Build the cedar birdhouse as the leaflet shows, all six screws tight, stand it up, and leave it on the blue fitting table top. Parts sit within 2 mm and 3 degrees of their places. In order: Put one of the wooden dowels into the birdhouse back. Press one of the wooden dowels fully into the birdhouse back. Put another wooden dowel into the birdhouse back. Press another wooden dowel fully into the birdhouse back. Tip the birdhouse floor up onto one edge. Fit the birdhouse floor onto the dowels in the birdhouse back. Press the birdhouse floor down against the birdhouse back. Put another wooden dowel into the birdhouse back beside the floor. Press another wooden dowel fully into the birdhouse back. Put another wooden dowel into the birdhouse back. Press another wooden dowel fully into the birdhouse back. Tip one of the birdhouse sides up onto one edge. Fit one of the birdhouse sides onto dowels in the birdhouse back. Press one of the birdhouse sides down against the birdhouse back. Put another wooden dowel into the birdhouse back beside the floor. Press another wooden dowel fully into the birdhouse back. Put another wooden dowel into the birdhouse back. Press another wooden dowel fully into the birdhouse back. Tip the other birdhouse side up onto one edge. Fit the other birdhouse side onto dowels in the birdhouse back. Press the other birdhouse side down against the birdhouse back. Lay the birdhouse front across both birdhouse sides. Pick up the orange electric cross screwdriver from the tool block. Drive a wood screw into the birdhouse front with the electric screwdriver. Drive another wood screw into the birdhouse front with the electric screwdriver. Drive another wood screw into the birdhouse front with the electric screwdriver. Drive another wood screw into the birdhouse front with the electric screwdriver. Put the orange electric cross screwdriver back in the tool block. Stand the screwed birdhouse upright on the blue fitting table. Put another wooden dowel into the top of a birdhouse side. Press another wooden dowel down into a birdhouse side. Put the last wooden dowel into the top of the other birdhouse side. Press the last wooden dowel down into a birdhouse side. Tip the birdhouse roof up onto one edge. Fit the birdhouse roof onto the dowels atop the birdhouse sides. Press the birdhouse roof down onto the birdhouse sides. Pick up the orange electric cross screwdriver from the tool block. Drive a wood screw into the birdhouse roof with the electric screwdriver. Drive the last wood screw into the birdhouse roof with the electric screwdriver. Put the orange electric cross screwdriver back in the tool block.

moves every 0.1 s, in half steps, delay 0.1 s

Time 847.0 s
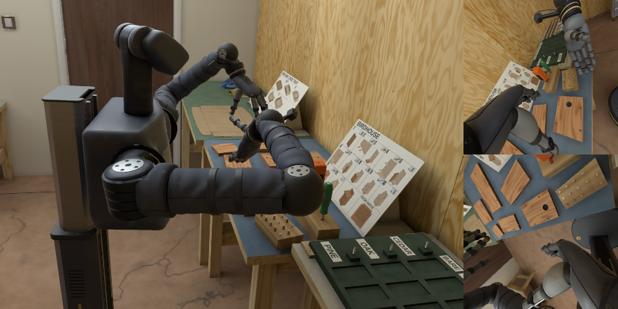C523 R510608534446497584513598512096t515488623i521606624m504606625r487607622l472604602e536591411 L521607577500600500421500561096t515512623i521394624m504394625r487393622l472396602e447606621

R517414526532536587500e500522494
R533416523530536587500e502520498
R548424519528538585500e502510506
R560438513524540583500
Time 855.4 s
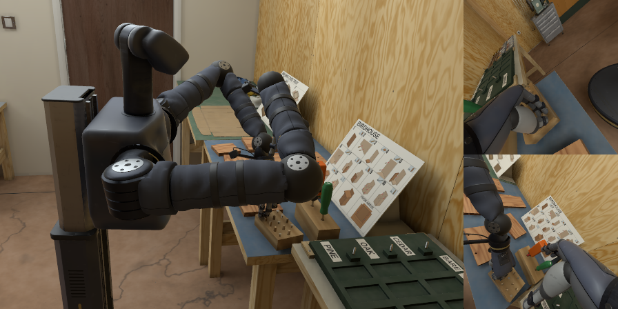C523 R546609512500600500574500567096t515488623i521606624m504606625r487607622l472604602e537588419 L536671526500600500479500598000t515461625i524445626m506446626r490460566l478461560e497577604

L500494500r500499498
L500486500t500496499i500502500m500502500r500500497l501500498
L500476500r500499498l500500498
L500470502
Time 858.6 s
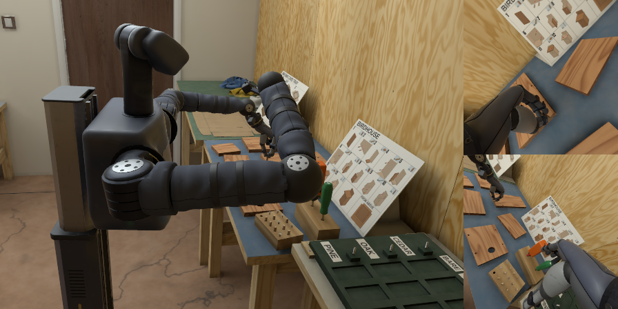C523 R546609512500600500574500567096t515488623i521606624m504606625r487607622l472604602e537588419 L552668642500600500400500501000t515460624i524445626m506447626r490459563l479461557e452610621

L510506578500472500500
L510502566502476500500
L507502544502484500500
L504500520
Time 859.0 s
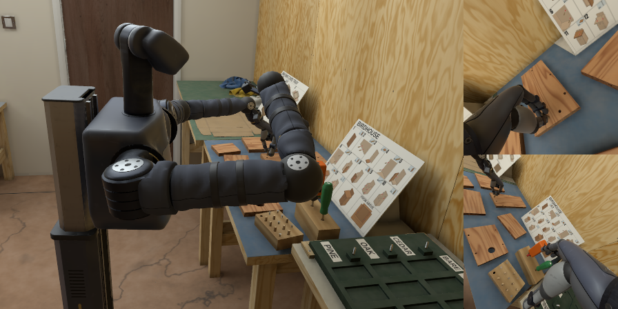C523 R546609512500600500574500567096t515488623i521606624m504606625r487607622l472604602e537588419 L554669657500600499402500482000t515460624i524445626m506447626r490459563l479461557e459619619

hold
hold
hold
hold
hold
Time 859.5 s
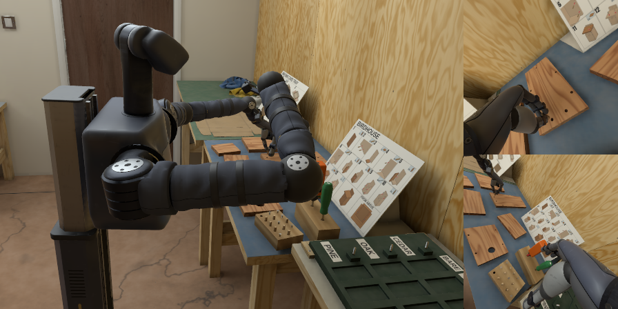C523 R546609512500600500574500567096t515488623i521606624m504606625r487607622l472604602e537588419 L554669660500600500402500480000t515460624i524445626m506447626r490459563l479461557e461621619

hold
L500506500
L498512500
L498516500
L500514500
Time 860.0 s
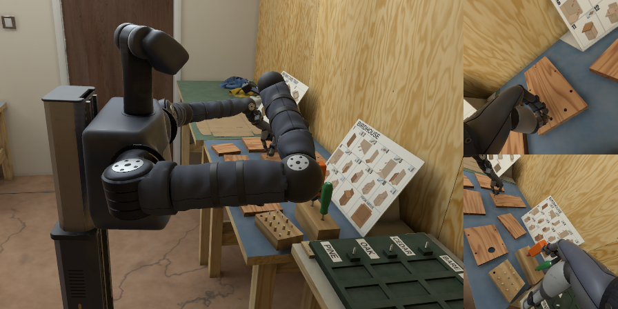C523 R546609512500600500574500567096t515488623i521606624m504606625r487607622l472604602e537588419 L554670660500600500402500480000t515460624i524445626m506447626r490459563l479461557e461621619

L500512498
L500510498
L500508500
L500508500
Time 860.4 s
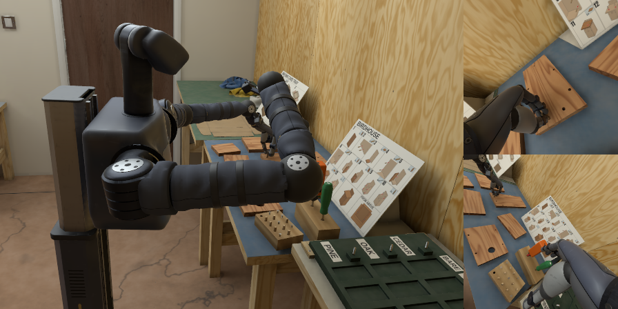C523 R546609512500600500574500567096t515488623i521606624m504606625r487607622l472604602e537588419 L554673660500600500402500480000t515460624i524445626m506447626r490459563l479461557e461622618

hold
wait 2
Lt500498499i499501499m500500499
Lt500502500i500497500m500496500r500501501l500500501
Lt500507500i500493500m500492500r500500502l500500502
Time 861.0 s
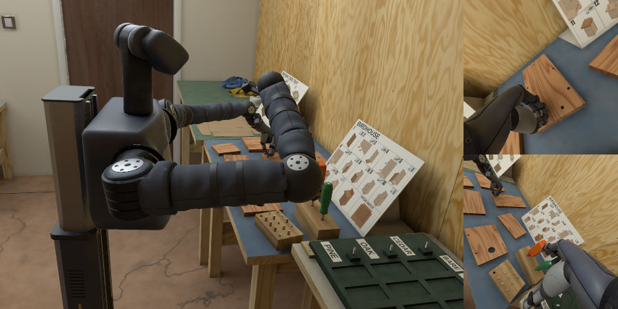C523 R546609512500600500574500567096t515488623i521606624m504606625r487607622l472604602e537588419 L554674660500600500402500480000t515460624i524445626m506447625r490459563l479461557e461623618

Lt500509500i500492500m500491501
Lm500493500r500500502l500500502
Lm500497500
Lt500501500
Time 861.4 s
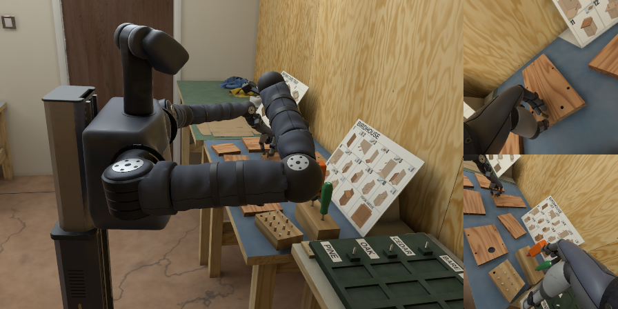C523 R546609512500600500574500567096t515488623i521606624m504606625r487607622l472604602e537588419 L554674660500600500402500480016t515469624i524437626m506437625r490459565l478461559e461623618

hold
L500488500
L498468500
L508464502500498500500
L522482505
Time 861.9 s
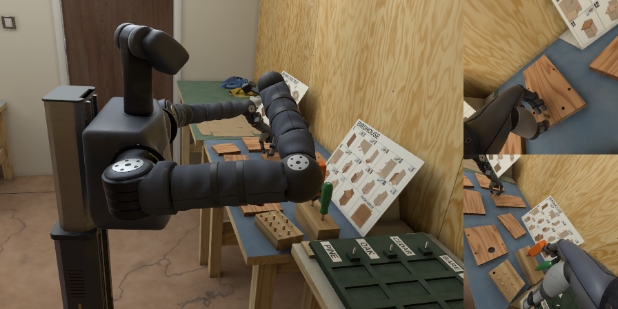C523 R546609512500600500574500567096t515488623i521606624m504606625r487607622l472604602e537588419 L554671660500600500402500480017t515469624i524437626m506437625r490460566l478461560e461621618

L528504505
L518518502
L504526500
L498528500
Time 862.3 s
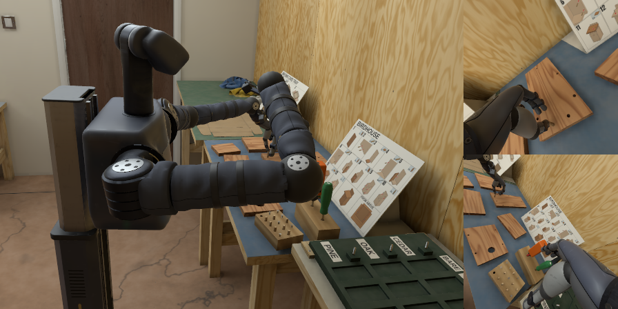C523 R546609512500600500574500567096t515488623i521606624m504606625r487607622l472604602e537588419 L559670661500600500402500479017t515469624i524437626m506437625r490460566l478461560e466624617

L498532500
L500540500
L502540502t500502501
L502536502
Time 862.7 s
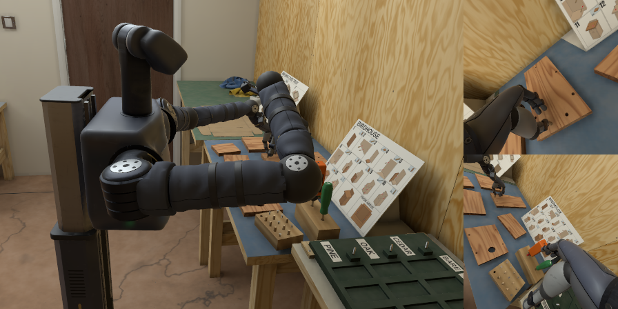C523 R546608511500600500574500567096t515488623i521606624m504606625r487607622l472604602e537588419 L558672660501600500402501479015t515468624i524437626m506437625r490460566l478461560e467625616

Lt500503501
hold
Lt500503502
hold
Lt501503502
L500522502t501504502
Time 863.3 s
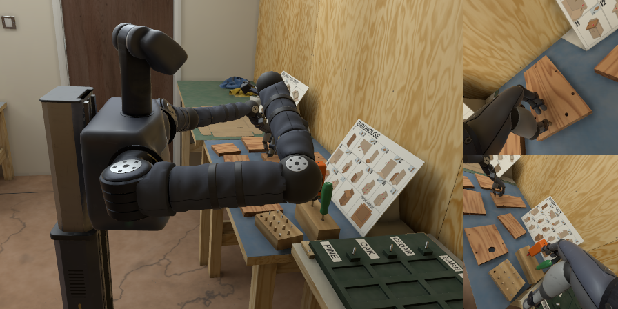C523 R545609511500600500574500567096t515488623i521606624m504606625r487607622l472604602e537588419 L558673660501600501402501478016t515468624i524437626m506437625r490460566l478461560e467626616

L500500502
L502476502t501505501
L502452500
L498448498t500500499
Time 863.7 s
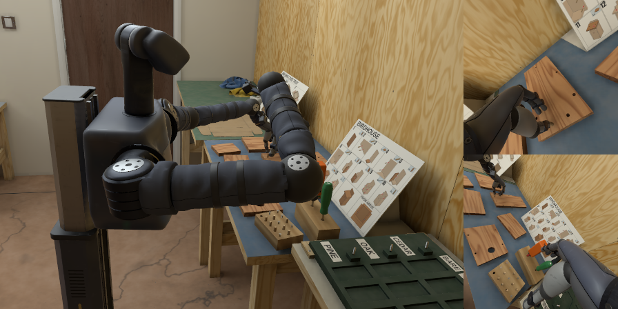C523 R547609512500600499574500567096t515488623i521606624m504606625r487607622l472604602e537588419 L559670661500600500402500479019t516471626i524437626m506437625r490460566l478461560e467625617

Lt499498499
L500494500
L502502502
Lt500499500
